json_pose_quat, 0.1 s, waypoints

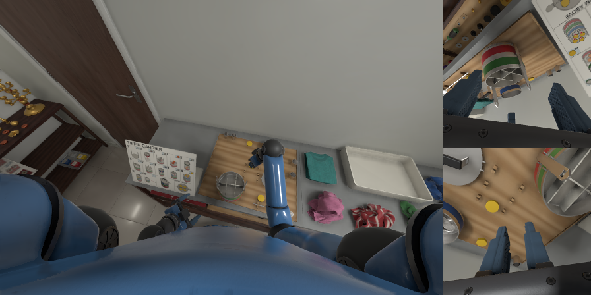R 471 -141 232, 19 14 -97, -57 82 0, 24. L 234 147 242, 59 -32 -74, 76 52 38, 94. Base. Camera 101 5 940, 55 4 -84, 7 -100 0
{"right": {"position": [0.471, -0.141, 0.232], "rotation": [0.112, -0.297, 0.947, 0.036], "gripper": 0.024}, "left": {"position": [0.234, 0.147, 0.242], "rotation": [0.359, 0.490, 0.794, 0.019], "gripper": 0.094}, "base": [0.000, 0.000, 0.000]}

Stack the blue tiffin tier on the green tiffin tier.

{"right": {"position": [0.504, -0.188, 0.220], "rotation": [0.115, -0.186, 0.976, 0.020]}, "left": {"position": [0.233, 0.147, 0.241], "rotation": [0.357, 0.489, 0.796, 0.020]}}
